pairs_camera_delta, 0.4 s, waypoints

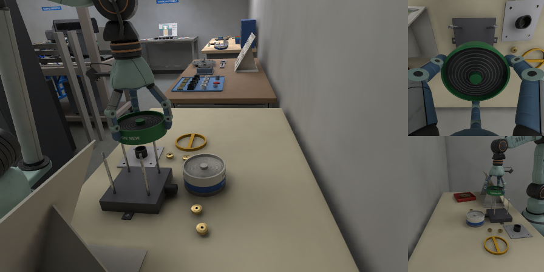R -149 -31 539, 5 88 47, 61 -40 69, 113, tips 0 -66 148, 56 32 148, -55 31 147. Base. Camera 431, -5 -88 -47

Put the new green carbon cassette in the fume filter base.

position x=-37 y=+14 z=+7 rotation rx=+0.0 ry=-0.4 rz=+0.6 grip=-15 thumb thumb_x=+0 thumb_y=+19 thumb_z=+1 index index_x=-30 index_y=-15 index_z=-1 middle middle_x=+30 middle_y=-15 middle_z=-2 | base forward=+0 left=+0 turn_left=+0.0
